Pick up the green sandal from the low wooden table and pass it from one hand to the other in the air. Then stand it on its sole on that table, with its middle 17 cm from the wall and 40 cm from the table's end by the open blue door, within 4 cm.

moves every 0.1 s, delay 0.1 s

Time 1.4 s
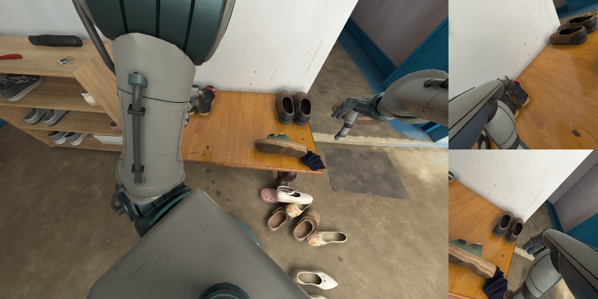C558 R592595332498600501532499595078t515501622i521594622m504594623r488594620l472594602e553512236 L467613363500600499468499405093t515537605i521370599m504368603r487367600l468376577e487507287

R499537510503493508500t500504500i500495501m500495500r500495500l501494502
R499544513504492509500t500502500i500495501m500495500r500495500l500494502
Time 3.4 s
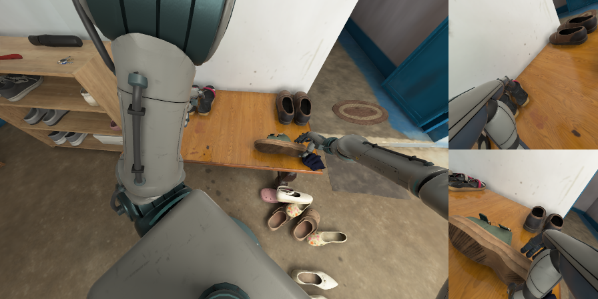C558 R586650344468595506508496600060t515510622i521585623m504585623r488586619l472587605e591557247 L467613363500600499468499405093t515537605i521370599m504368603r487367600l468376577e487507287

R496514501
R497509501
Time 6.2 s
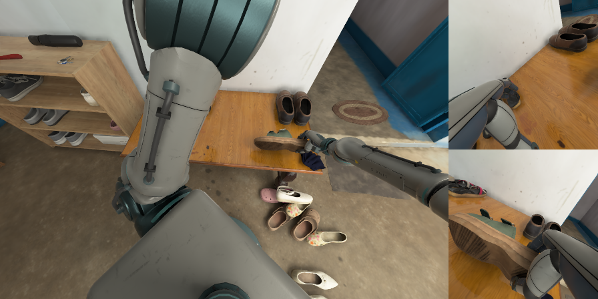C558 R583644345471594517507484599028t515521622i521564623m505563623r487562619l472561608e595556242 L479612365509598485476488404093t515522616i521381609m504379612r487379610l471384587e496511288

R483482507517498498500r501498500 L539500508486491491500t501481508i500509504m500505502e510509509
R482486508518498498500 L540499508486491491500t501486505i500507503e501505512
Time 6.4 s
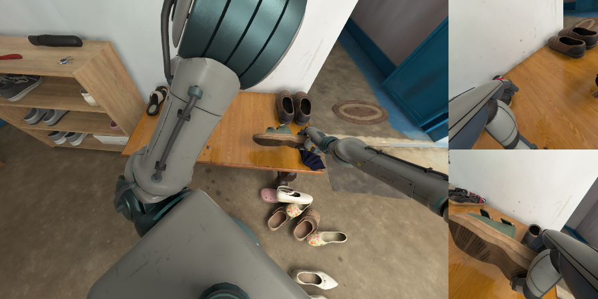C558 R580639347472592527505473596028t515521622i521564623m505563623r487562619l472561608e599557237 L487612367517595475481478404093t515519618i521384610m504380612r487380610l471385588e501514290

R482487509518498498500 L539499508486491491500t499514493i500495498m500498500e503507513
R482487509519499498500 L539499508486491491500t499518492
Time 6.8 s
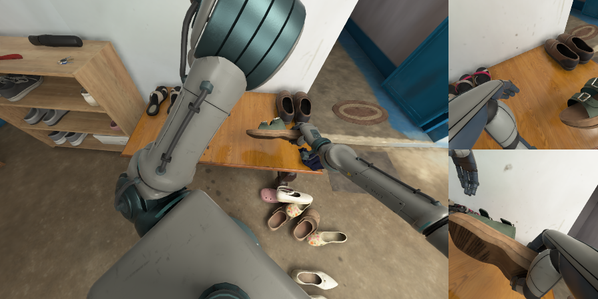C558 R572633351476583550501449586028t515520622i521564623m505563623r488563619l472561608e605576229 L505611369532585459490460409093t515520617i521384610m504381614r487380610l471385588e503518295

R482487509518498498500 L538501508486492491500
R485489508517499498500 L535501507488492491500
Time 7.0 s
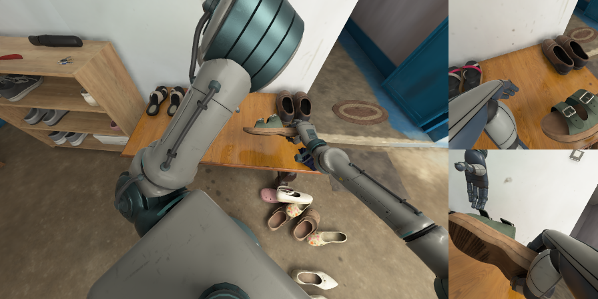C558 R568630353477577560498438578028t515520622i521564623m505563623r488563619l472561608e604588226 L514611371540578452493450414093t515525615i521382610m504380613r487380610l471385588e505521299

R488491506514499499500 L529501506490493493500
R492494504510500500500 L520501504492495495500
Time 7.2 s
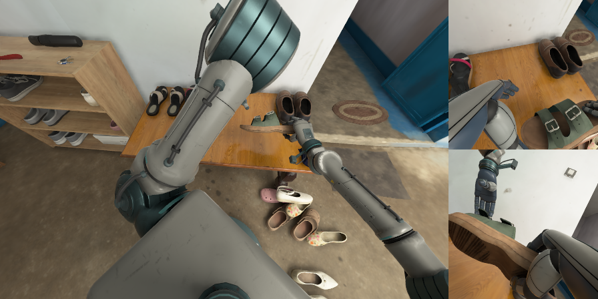C558 R565628355478569569496429570028t515520622i521564623m505563623r488563619l472561608e601599224 L522611372548570447495442419093t515525615i521382610m504380613r487380610l471385588e506524302

R495495503507500500500 L512500502495497497500
L506500501
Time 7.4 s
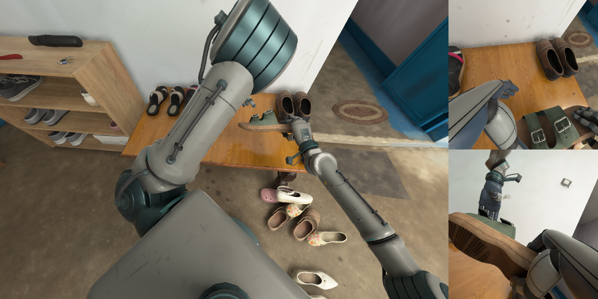C558 R563627357479564574495424565028t515520622i521564623m505563623r488563619l472561608e598607223 L527611373553565445496437423093t515525615i521382610m504380613r487380610l471385588e506526304

R498498500 L502499500500500499500
hold
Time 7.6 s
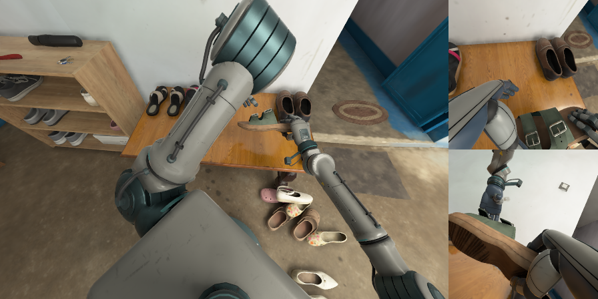C558 R563626357479562575494422563028t515520622i521564623m505563623r488563619l472561608e596610223 L528611373554563444496436424093t515525615i521382610m504380613r487380610l471385588e507527304

hold
L500500500
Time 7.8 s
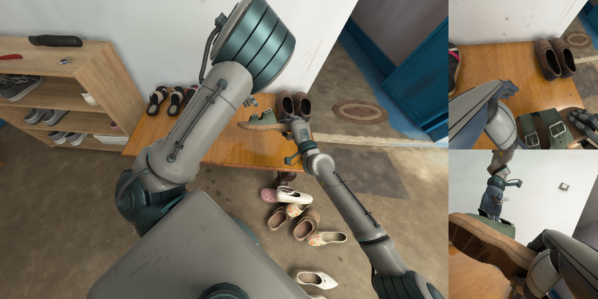C558 R563626357479562576495422563028t515520622i521564623m505563623r488563619l472561608e596610223 L528611374554563444496436424093t515525615i521382610m504380613r487380610l471385588e507527305

hold
L501502499e497498501
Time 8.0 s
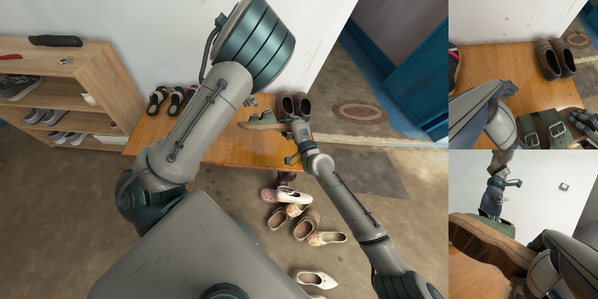C558 R563626357479562576495422562028t515520622i521564623m505563623r488563619l472561608e596610223 L528611374554563444496436424093t515525615i521382610m504380613r487380610l471385588e507526305

L504506497501501498500e497499502
L509511494501503496500
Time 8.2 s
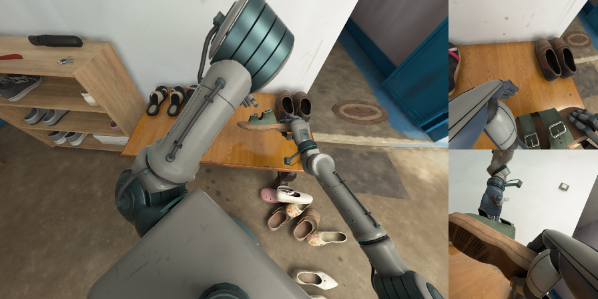C558 R563626357479562576495422562028t515520622i521564623m505563623r488563619l472561608e596610223 L529612373554563444495436423093t515525615i521382610m504380613r487380610l471385588e506526305

L513518490502504495500
L517522486502504495500
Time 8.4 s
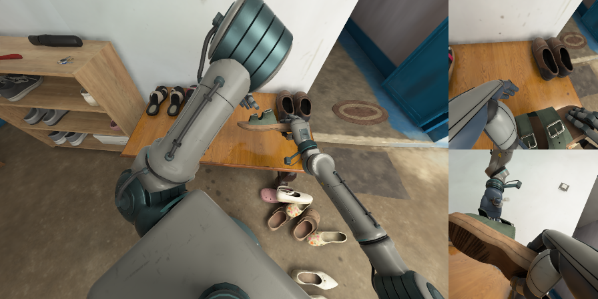C558 R563626357479562576495422562028t515520622i521564623m505563623r488563619l472561608e596610223 L531615372555561443491437423093t515525615i521382610m504380613r487380610l471385588e506526305

L519523483501503496500
L517521483
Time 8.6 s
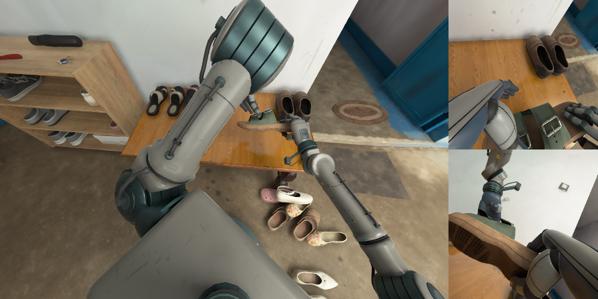C558 R563626357479562575495422563028t515520622i521564623m505563623r488563619l472561608e596610223 L535620368555560442486438422093t515525615i521382610m504380613r487380610l471385588e507527306

L515517485
L511512488
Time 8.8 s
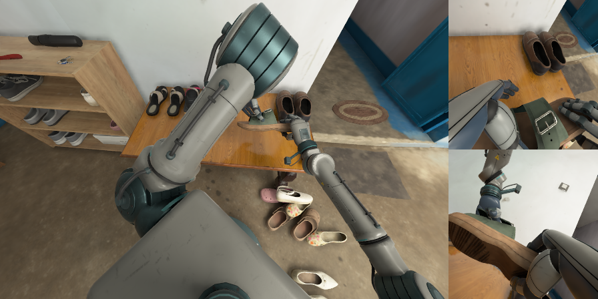C558 R562626357479562575495422563028t515520622i521563623m505563623r488563619l472561608e596610223 L539624365556559442485438423093t515525615i521382610m504380613r487380610l471385588e508529305

Rt506536485i499479493r500497499l501499500 L507507492
L504504495
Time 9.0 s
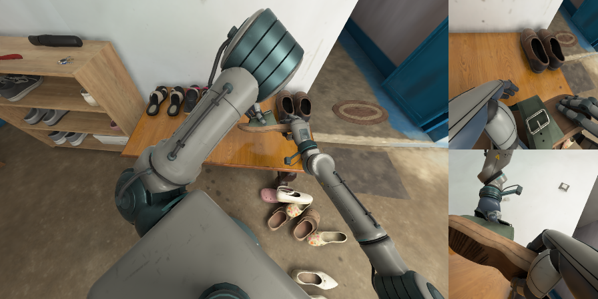C558 R563626357479562575494422563028t513519622i521562623m505563622r488563619l472562608e596610223 L541626363556560442485439423093t515525615i521382610m504380613r487380610l471385588e510530304

Ri499482494m499492497
hold
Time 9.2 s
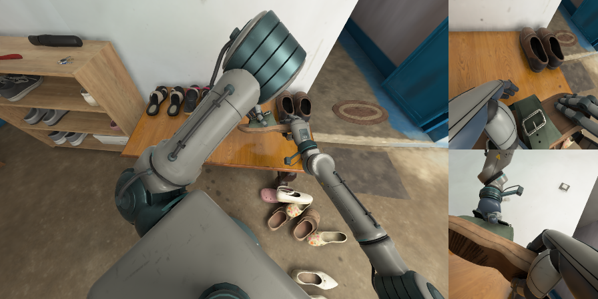C558 R562626357479562575494422562028t513519622i520562622m505562622r488563619l473563608e596610223 L542627362555560442485438423093t515525615i521382610m504380613r487380610l471385588e511530303

R500499500500500502500t508538486i500482494m500493497r500498500l499498500
hold
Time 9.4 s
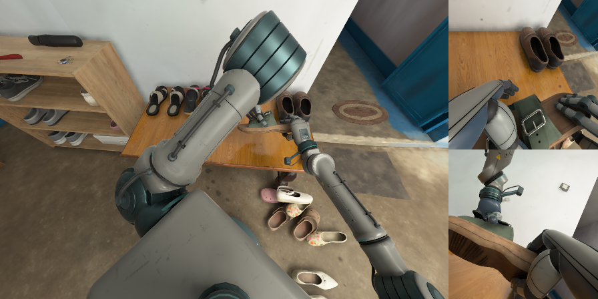C558 R562626357479562575494422562028t512519622i520562622m503562622r488563619l472563608e596610223 L542627362555560442485438423093t515525615i521382610m504380613r487380610l471385588e511530303

hold
Rt509538485r500497499 Lt500492504i500510508m500512508r500511508l500511509
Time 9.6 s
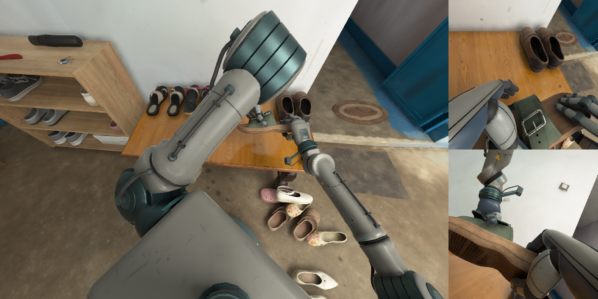C558 R562626357478562575495422562028t513519622i522561623m504562622r488563620l472563608e596610223 L541627362555560442485438423093t515525615i521382610m504380613r487380610l471385588e511530303

Lt500487506
Lt500490505i500514508m500513507r500513507l500511508
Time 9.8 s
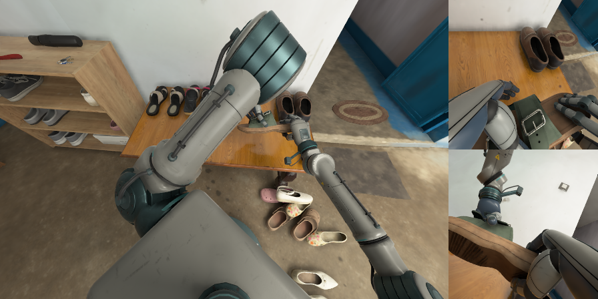C558 R563626357478562575495422562028t513519622i522561622m504562622r488563619l472563608e596610223 L541627362555560442485438423093t515522617i521387614m504386618r487385615l471391593e511530303

Lt500504498i500516506m500513503r500516503l501510506
Rt510538485 Lt500508496i500514505m500512502r500514502l501509505
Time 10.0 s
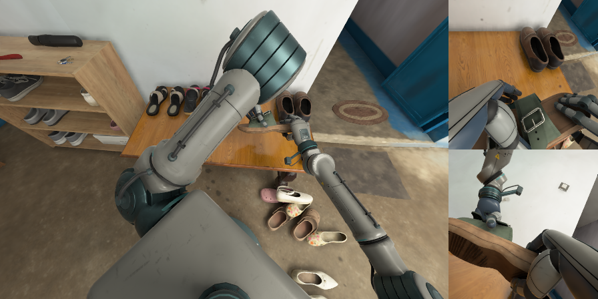C558 R563626357479562575495422563028t513519622i522561622m504562622r488563619l472563608e596610223 L541627362555560442485438423093t515517619i521395619m504394622r487393619l471397598e511530303

Lt500507496i500511503m500512500r500512500
Li500511502m500512500r500511500l500504502
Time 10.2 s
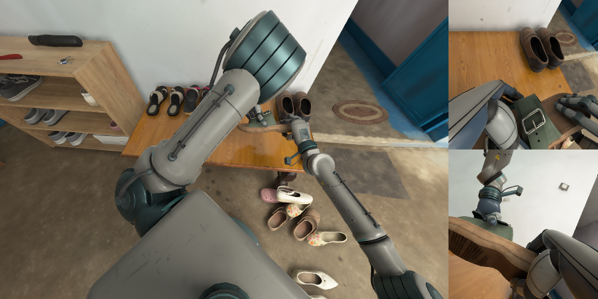C558 R562626357478562575495422562028t514519622i522561623m504562622r488563619l472563608e596611223 L541627362556559442485438423093t515524616i521405622m504402623r487404620l472404601e511530303

Li500505501m500510500r500504500l500497499
Li500504500m500505500r500504500
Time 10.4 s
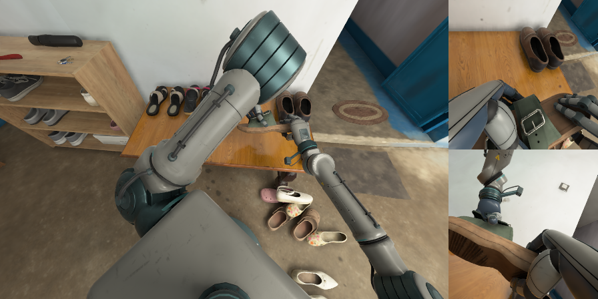C558 R562626357478562575495422562028t514519622i522561623m504562622r488563619l472563608e596610223 L541627362555560442485438423093t515526615i521412623m504410623r488410620l472405602e511530303

Lt500493503i500503500m500501500r500503500l500499500
Rt510538484l498498500 Lt500491504i500504501l499500500
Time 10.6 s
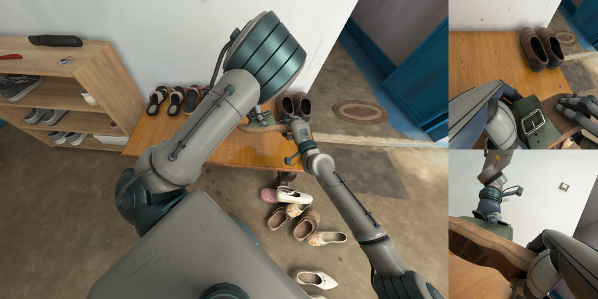C558 R562626357478562575494422562028t514519622i522561623m504562622r488563619l472562608e596610223 L541627362555560442485438423093t515525615i521413623m504413623r488411620l472402600e511530303

Lt500491503i500504500m500501500
Lt500494502i500504500m500503500r500506500
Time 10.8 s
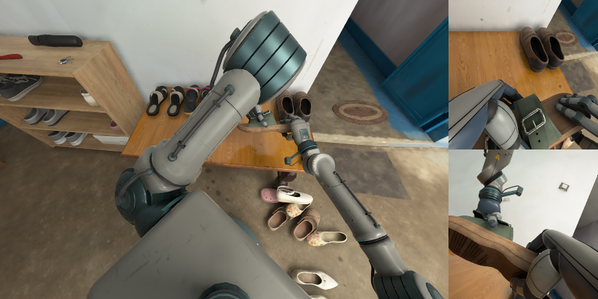C558 R563626357478562575495422563028t514519622i522562623m504562622r488563619l472562608e596610223 L541627362555560442485438423089t515519618i521416623m504413623r488413620l472402601e511530303

Lt500495501i500504500m500504500r500507500
Lt500494502i500504500m500504500r500508500
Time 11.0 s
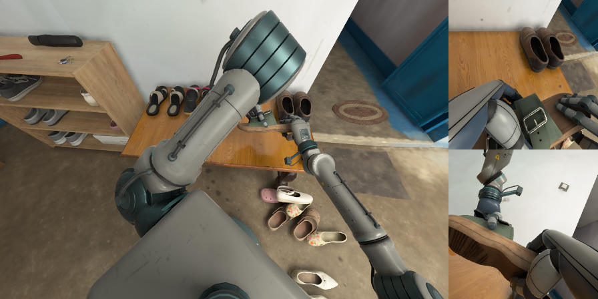C558 R563626357478562575495422563028t515519622i522562623m504563622r488563619l471562608e596610223 L541627362555560442485438423084t515515619i521419623m504415623r488416620l471402600e511530303

R499499500500501500500t505520495i499490498m500496499r500499500l500499500 Lt500494502i500504500m500504500r500501500
Rt499500500i500499500m500499500r500501500l501500500 Lt500494502i500504500
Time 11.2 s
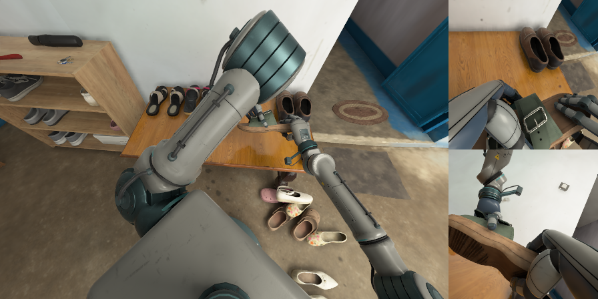C558 R563626357478562575495422563028t515519622i522562623m504563622r488563619l471562608e596610223 L541627362556559442485439423080t515514620i521421623m504417623r487416620l471402600e511530303

R499499500t500498500i500502500m500502500r500502500l501501500 Lt500493501l501501500
Rt501497499i500505500m500505500r500504500l500503500 Lt500493501i500505499m500502499
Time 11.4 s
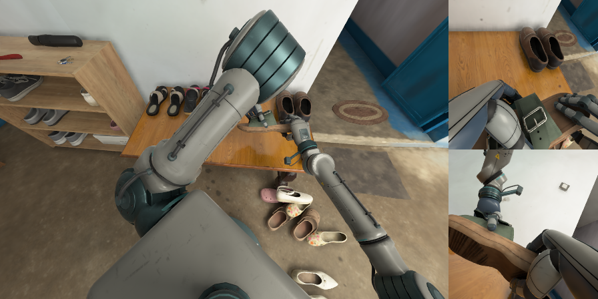C558 R563626357479562575495422563031t513516622i522562623m504563623r488563619l472562608e596610223 L541627362556559442485438423078t515512620i521420623m504418623r487415620l471402600e511530303

R500500500t502494499i500512500m500513500r500510500l500511500 Lt500493501i500507499m500503499l500499499
Rt501484499i500524500m500521501r500524500l500524497 Lt499493501i499509499m500505499l500494497
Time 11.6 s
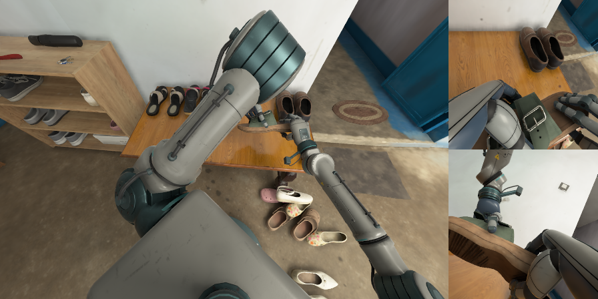C558 R562626357479562576495422562036t514515622i522566623m504566622r488566619l472564608e596610223 L541627362556559442485438423077t516511621i521419623m504417623r487414620l472403600e511530303

Rt501475500i500532498m500528501r500531500l499531492 Lt498492501l500494497
Rt500480500i500527496m500524501r500527500 Lt498491501i500510500r500504500l500496498
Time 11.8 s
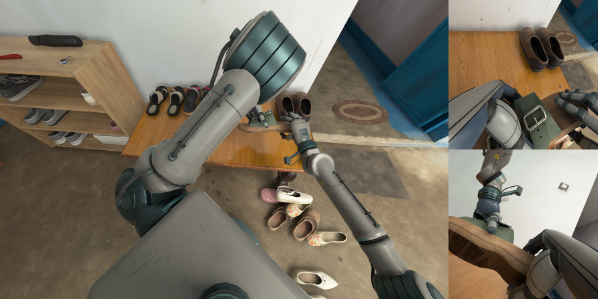C558 R562626357479562576495422562062t515504621i522582624m504581623r488582620l472581607e596610223 L542627362556559442485438423077t516510621i521419623m504417623r487414620l472399598e511530303

Rt500490500m500519499l501512495 Lt498490501i500511499m500506499l500501500
Rt500498500l500507496
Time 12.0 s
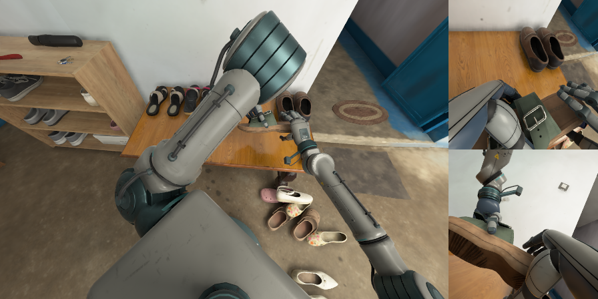C558 R562626357479562576495422563093t515490622i522600620m504597624r488600620l471596601e596610223 L542627362556560442485439423076t516509621i521419623m504417623r487413620l472397597e511530303

Rr500503500 Lt498489501i500513499m500507499r501505500l500501500
Rr500503500 Lt498488501i500514499m501508499r501506500l500498499
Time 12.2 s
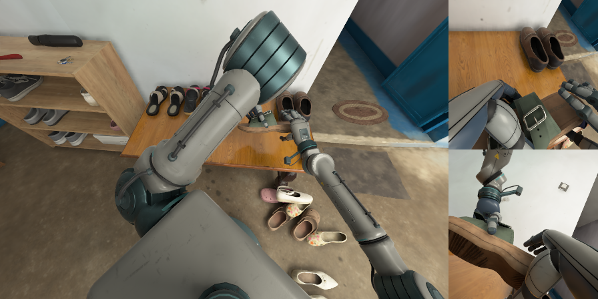C558 R562626357479562576495422563093t515490622i522603619m504604623r488603620l472600599e596610223 L541627362556560442485439423076t516509621i521419623m504417623r487413620l472399598e511530303

R501499498
R501496495 L500500500t497486501i500516499m501509499
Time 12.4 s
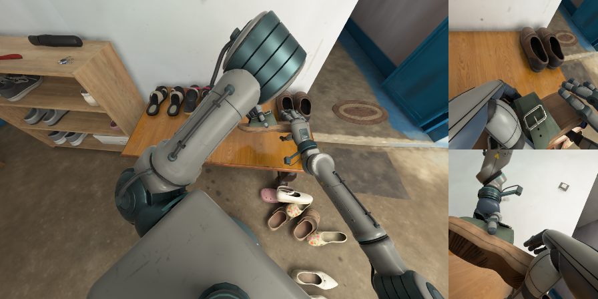C558 R562626357479562576495422563093t515490622i522603619m504605623r487605620l471602598e596610223 L541627362556560442485439423076t517508622i521419623m504417623r488413620l472397597e511530303

R503492489 L499500503501500500500t497485501i499517499
R506487483 L497500507502498500500t497484501m500510499
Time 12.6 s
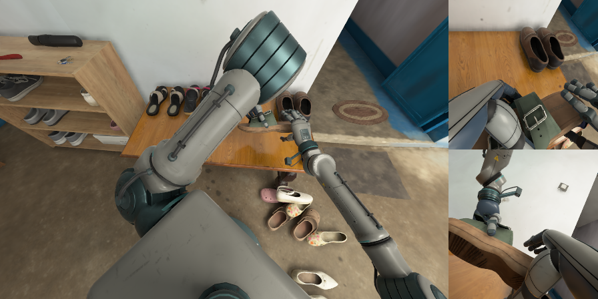C558 R563625356479562576495422563093t515490622i522603619m504605623r487606620l471602598e597610222 L542627362556560442485439422076t516508622i521419623m504417623r488413620l472396597e511530303

R509483476 L495501515505496501500t497482501i499518498m500510498r500507500
R513480469500499500500 L492503525507493503500e500504504
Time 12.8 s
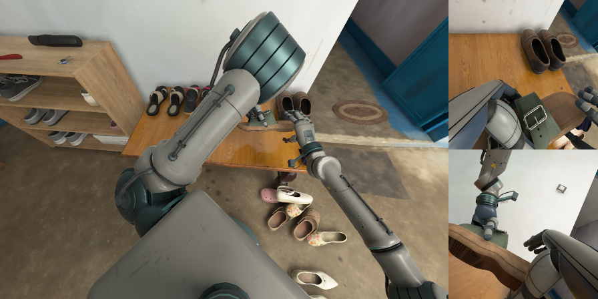C558 R564622351479562576495422562093t515490622i522603619m504605623r487606620l471602598e599607219 L541627364556561445487440421076t516508622i521419623m504417623r488413620l472396597e511530303

R515481468 L489504533510491504500t497480501i500519498m500511498l500501500
R515484471 L486504540512489504500t497478501i500520498
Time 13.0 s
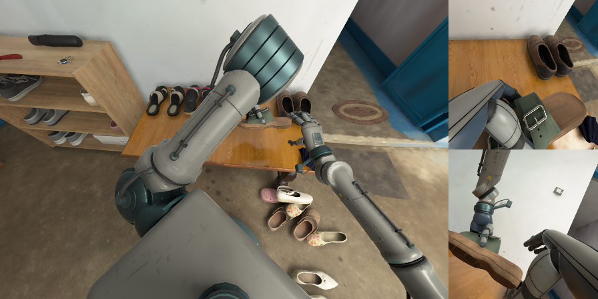C558 R568617344479562576495422562093t515490622i522603619m504605623r487606620l471602598e603603213 L539628371558566452493445417076t516508622i521419623m504417623r487413620l472396597e511531305

R513487477 L485505544513488505500
R509492484 L485505546514487506500t497476501i499521498r501508500e501510510
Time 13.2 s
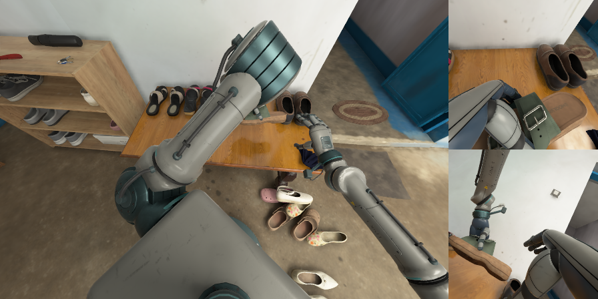C558 R571614338479562576495422562093t515490622i522603619m504605623r487606620l471602598e606599206 L536629380559572463501453412075t516508622i521419623m504417623r487413620l472397597e512533306

R505496491 L485505545514487505500t497475501i499522497m501512498e496507512
L485505545514487505500t497473501e498511512
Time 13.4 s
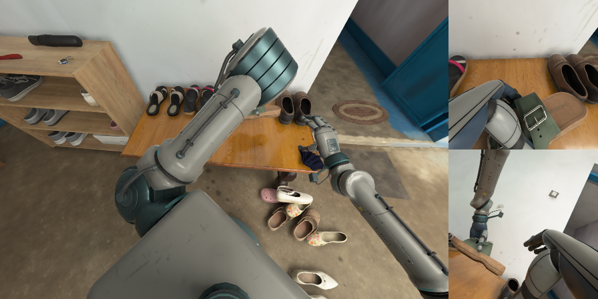C558 R572612335479562576495422562093t515490622i522603619m504605623r487606620l471602598e607597202 L533631390558578476511462408075t516508622i521419623m504417623r487413620l472397597e512536308

L485505545514487505500
L486506545515487505500
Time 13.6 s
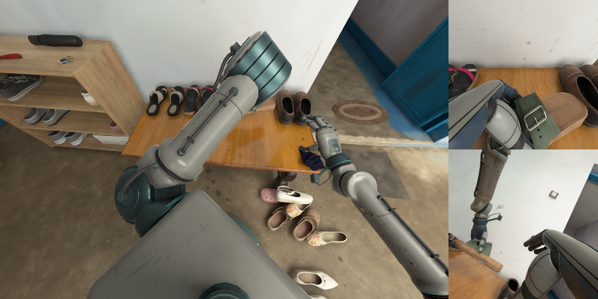C558 R573612335478562576495422562093t515490622i522603619m504605623r487606620l471602598e607597201 L529633401557581489521473406075t515509622i521419623m504417623r488413620l472397597e511538311

L486509543514488505500
L487513539511490504500
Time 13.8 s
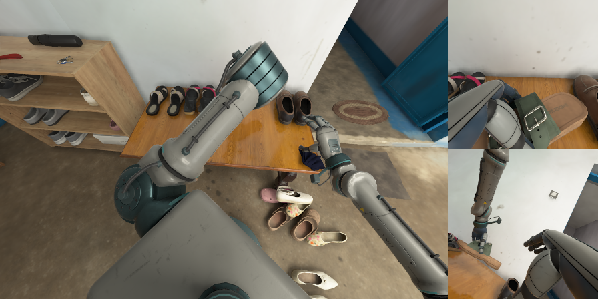C558 R573612335478562576495422562093t515490622i522603619m504605623r487606620l471602598e607597201 L526634411554584503530484406075t515509622i521419623m504417623r488413620l472397597e512542314

L490519533508492503500
L491526528506495502500
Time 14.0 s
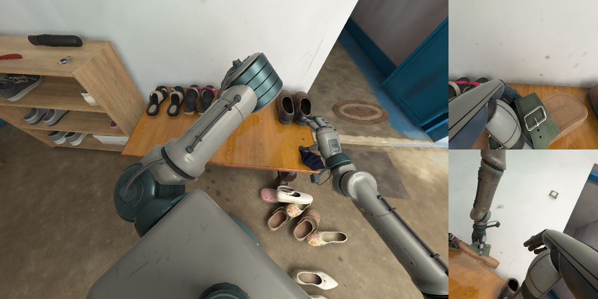C558 R573612335478562576495422562093t515490622i522603619m504605623r487606620l471602598e607597201 L523638419551585512537491407075t515509622i521419623m504417623r488413620l472397597e512548317

L494529521504497501500
L495530515
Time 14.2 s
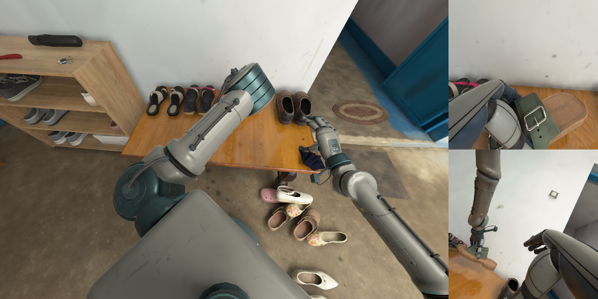C558 R573612335478562576495422562093t515490622i522603619m504605623r487606620l471602598e607597201 L522644425550585516539495408075t515509622i521419623m504417623r488413620l472397597e511555321

L498526509t498474501i500522497r500508500
L499521505
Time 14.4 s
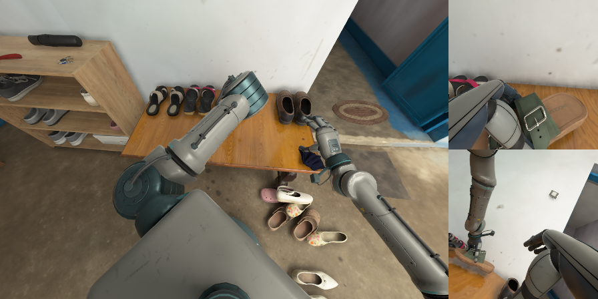C558 R573612335478562576495422562093t515490622i522603619m504605623r487606620l471602598e607597201 L521650428549585517540496408075t515509622i521419623m504417623r488413620l472397597e510561324

L500513502
L499507500
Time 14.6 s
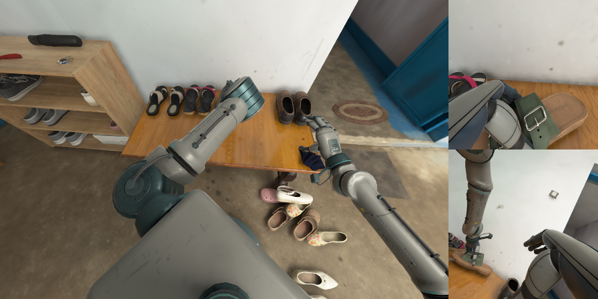C558 R573612335478562575495422562093t515490622i522603619m504605623r487606620l471602598e607597201 L521655429549585517540496408075t515509622i521420623m504417623r487413620l472397597e509565326

L500503500
R500500499
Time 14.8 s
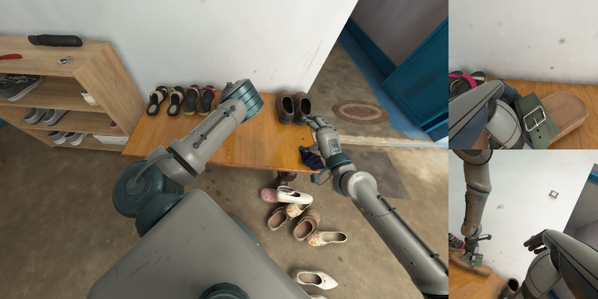C558 R573612335478562576495422562093t515490622i522603619m504605623r487606620l471602598e607597201 L521656429550585518540496408075t515509622i521420623m504417623r487413620l472397597e509566326

hold
hold
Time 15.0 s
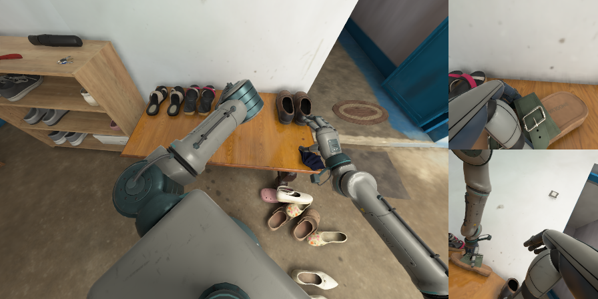C558 R573612335478562576495422562093t515490622i522603619m504605623r487606620l471602598e607597201 L521656429550585518540496408075t515509622i521420623m504417623r487413620l472397597e509567326

hold
Lt498475500
Lt499482502i499516499m500509499r500506500
Lt499494501i500506500m500503500r500502500
Lt500501500i500499500m500499500r500499500l500499499
Lt500503499i500497500m500497500r500497500l500497498
Lt499505498i500496500m500495500r500495500l500495496
